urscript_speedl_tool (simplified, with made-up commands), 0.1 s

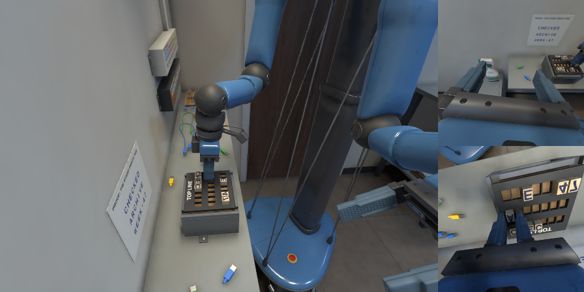R -46 442 473, -8 100 -5, 6 -4 -100, 21. L 173 260 146, -91 42 -6, 1 16 99, 94. Base. Camera 552, -2 59 80, 100 3 0

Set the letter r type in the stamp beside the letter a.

right: speedl(in_tool([-0.006, -0.002, -0.052, 0.00, 0.00, 0.00]), a=5)
right: rq_move(178)
left: speedl(in_tool([0.000, 0.000, 0.000, 0.00, 0.00, 0.00]), a=5)
left: rq_move(0)
set_base([0.000, 0.000, 0.00])
